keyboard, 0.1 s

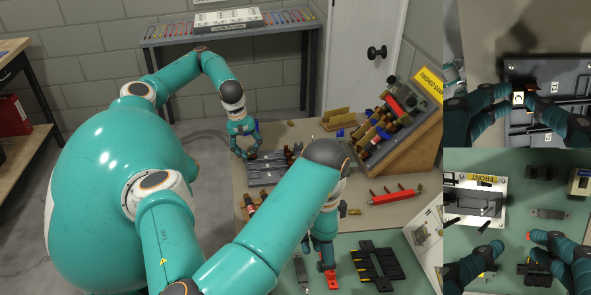R 119 599 441, -1 100 0, -17 0 98, 28, tips 0 -23 145, 12 22 147, -12 22 147. L 10 730 959, 15 99 0, 99 -15 -1, 12, tips 0 16 146, 12 -14 146, -12 -12 145. Base. Camera 772, -6 59 81, 99 11 0

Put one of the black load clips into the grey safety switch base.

L> r1 z2 thumb 0 1 -1
